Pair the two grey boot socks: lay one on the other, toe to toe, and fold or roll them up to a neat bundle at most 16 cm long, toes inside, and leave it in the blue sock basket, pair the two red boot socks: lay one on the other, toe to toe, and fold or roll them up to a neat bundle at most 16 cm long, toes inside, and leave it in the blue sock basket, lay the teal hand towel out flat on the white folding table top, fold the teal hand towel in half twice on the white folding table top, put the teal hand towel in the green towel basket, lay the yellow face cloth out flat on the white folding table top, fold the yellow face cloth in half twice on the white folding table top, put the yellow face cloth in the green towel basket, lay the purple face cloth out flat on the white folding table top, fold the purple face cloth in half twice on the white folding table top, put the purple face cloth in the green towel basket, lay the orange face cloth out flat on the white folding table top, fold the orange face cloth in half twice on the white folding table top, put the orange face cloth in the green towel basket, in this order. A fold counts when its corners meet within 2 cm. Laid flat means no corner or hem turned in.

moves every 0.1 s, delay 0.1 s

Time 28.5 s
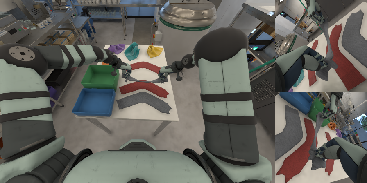C556 R538620355500600500417501556000t513535606i518545606m508546606r489538602e540532300 L478620364500600499410500457000t513470605i518458606m505458606r490461603e420541303 E500556

R499500465e500484487 L497499466
R499500474 L498500475500501500500
R501499484 L499500484i496524487
R501500493 L500500492
hold
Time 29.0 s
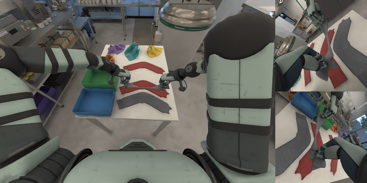C556 R537620342501600500416500555000t513535606i518545606m508546606r489538602e538524294 L476620352500600500409500458000t513470605i518458606m505458606r490461603e412537298 E500556

R500500499
L500499499
hold
hold
L500499500
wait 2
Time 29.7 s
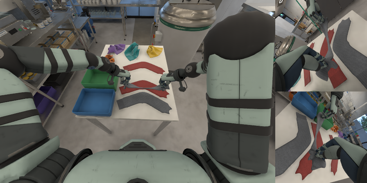C556 R537620342501600500416501555000t513535606i518545606m508546606r489538602e538524293 L476620351500600500409500458000t513470605i518458606m505458606r490461603e412536297 E500556

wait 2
R501501498 L500501498
R500503496 L500503496
R500506494 L500506493500499501500
R500509491500500501500 L501509491
R500511489500501501500e506502502 L501511488500499500500
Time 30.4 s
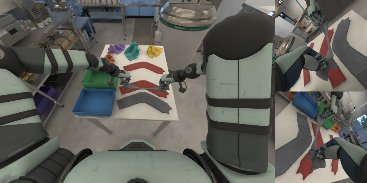C556 R537621341501600500416501555000t513535606i518545606m508546606r489538602e538524294 L476621350499600499410499457000t513470605i518458606m505458606r490461603e412537297 E500556

R500513488e510500501 L500513487500498500500
R499514487501501500500e507501503 L500513487501498500500
R499514487501502500500 L500514487501498500500
R499514487 L500514487
R499515487 L499515487
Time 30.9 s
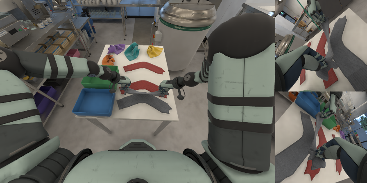C556 R536628335500600500418500557000t513535606i518545606m508546606r489538602e540525295 L476628345499600500411500455000t512470605i518458606m505458606r490461603e410539298 E500556

R500514487 L499514487
R500514487500501500500 L500514487500499500500
R500514488 L500514488
R500515488 L500515488
R500516490 L499515489
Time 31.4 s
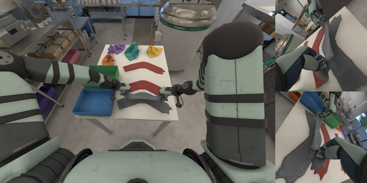C556 R536636329500600500418500558000t513535606i518545606m508546606r489538602e541529298 L476636338499600500412499453000t512470605i518458606m505458606r490461603e409542299 E500556

R500516491500501501500 L499515490500499500500
R500516491 L500515491
R500516492500500500500 L500515492500499500500
R501516493 L499514493
R501513494 L499512494500499500500
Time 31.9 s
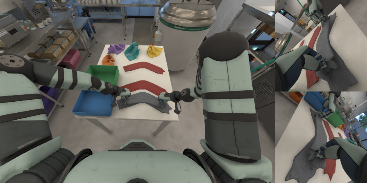C556 R536645324500600500419500558000t513535606i518545606m508546606r489538602e544535302 L476645334499600500412499452000t512470605i518458606m505458606r490461603e409547301 E500556

R500509496 L500508496
R500506497 L501504497e499508502
L500502498
hold
hold
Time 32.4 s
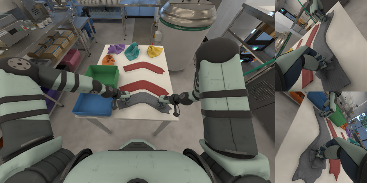C556 R536650322500600500419500558000t513535606i518545606m508546606r489538602e545539305 L476649332499600500413499451000t512470605i518458606m505458606r490461603e408550302 E500556

hold
R500500499 L500500500
R500501499 L500501500
R500502499 L500502499500500499500
R500502499500501500500
hold
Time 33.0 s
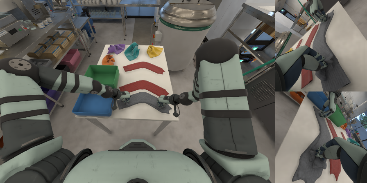C556 R536650322500600500419500558000t513535606i518545606m508546606r489538602e545539305 L475650332500600500413500451000t512470605i518458606m505458606r490461603e408550302 E500556

L500500499
hold
R500500499
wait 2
R501500498t504536481i497479490m497488494r500503500 Lt505465481i497520490m500510494r499498500
R502500498t501514494i499497498m497501498r499513502 L499500498t502486494i499499500m499494499r499487502
R503500497t500485500i499519500m497518500r499527502 L497500498t500512500i500478502m499481500r499471502
R503500497t500475499i499526499m498524499r499528501 L497499497t500524500i500472500m499473500r499471500
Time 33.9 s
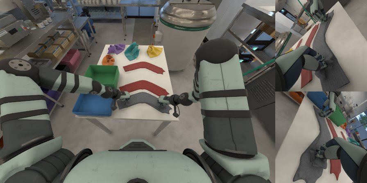C556 R536650322500600500419500559000t513536605i518547607m506548606r489545603e546540305 L475650332500600500413500451002t512468604i518455606m504454606r488454604e408551302 E500556

R503500497t501469499i499523498m498522499r501519499 L497499497t500530500i499473498m500476499r501483498
R503500497t500479498i500514498r501508498 L497499498t500518499i499485497r502493498
R503500497t500490499i500505499m499504500r501505498 L497499498t500506499i500495499m500495499r501495499
R503499497t499498500 L498499497
R503499497 L497500497t500499500i500501500
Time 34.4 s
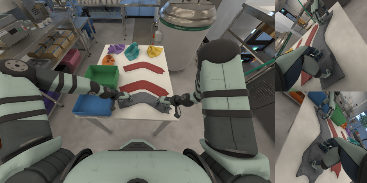C556 R538651321500600500419500559053t513507604i517572605m503572605r489570602e547540305 L473650331500600500413500451054t513494604i518427605m504428605r489430603e406551301 E500556

R503499497 L497500497i500501500
R503500497 L497500497
R503500497 L497500498
R503500497 L497500498
R503500498500499500500 L497500497
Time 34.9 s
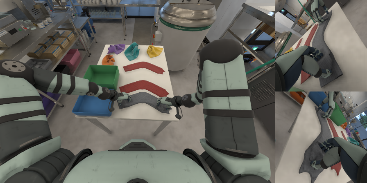C556 R539651320500600500419500559052t512507605i518572605m503572605r489572602e549540305 L472650330500600500413500451053t513493604i518428605m503428605r489428602e405551300 E500556

R503500498 L497500497501500500500
R503500497 L498500498
R503500497 L498500498
R503500497 L497500497
hold
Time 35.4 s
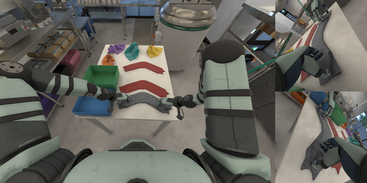C556 R541651319500600500419500558052t512507605i518572605m503572605r489572602e550540305 L470650329500600501413500451053t513493604i518428605m503428605r489428602e403551300 E500556

R501500498 L499500498
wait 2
R501499499
R501498499 L500498499
R501496499 L500496499
R500492499 L500492499
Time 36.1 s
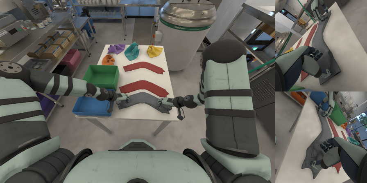C556 R541651319500600500419500558052t512507605i518572605m503572605r489572602e551540305 L470650329500600501413500451053t513493604i518428605m503428605r489428602e403551299 E500556

R500487499 L500488499
R500483498 L500484499
R501482498 L500483499499500501500
R501482499500501500500 L500483499
R501483500 L501484499
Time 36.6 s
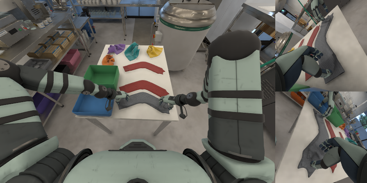C556 R541643319500600500419500558052t512507605i518572605m503572605r489572602e550534302 L470643329500600500413500451053t513493604i518428605m503428605r489428602e402546297 E500556

R500486499 L501486499
R500490499 L500490499
R500494499 L500494499
L500497499
hold
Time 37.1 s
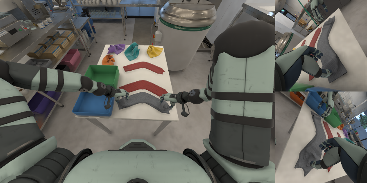C556 R541638319500600500419500559052t512507605i518572605m503572605r489572602e548528298 L470638329500600500413500451053t513493604i518428605m503428605r489428602e402542294 E500556

hold
hold
R500501499 L501502500
R499504500 L502504501500501500500
R497509502 L503508503500502500500
R495513503 L504512504500503500500
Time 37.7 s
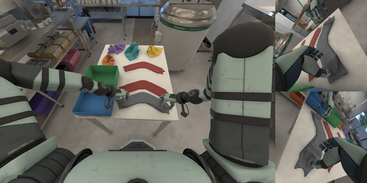C556 R541639319500600500419500559052t512507605i518572605m503572605r489572602e548529299 L470639329500600499412499452053t513493604i518428605m503428605r489428602e402542295 E500556

R495515503 L505514505501504499500
R495515504 L505514505501504499500
R495515503 L504514504500504500500
R495514503500499499500 L504513504500504500500
R496510502 L503509503
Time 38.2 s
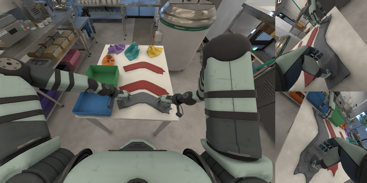C556 R538647321500600500419500559052t512507605i518572605m503572605r489572602e547536303 L472647332500600500409500458053t513493604i518428605m503428605r489428602e406548300 E500556

R498506501 L502506502500502500500
R499503499
L501500499
hold
hold
hold
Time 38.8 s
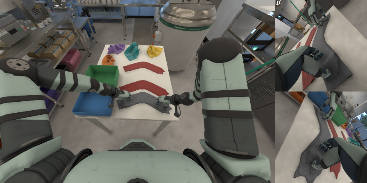C556 R537650322501600500419501558052t512507605i518572605m503572605r489572602e546539305 L473649333500600500408500461053t513493604i518428605m503428605r489428602e407550302 E500556

L500500499
R500500499 L500501499
R500501499 L500502499
hold
R501501499 L500501499
R501501499 L500501499
R500501499 L500501499
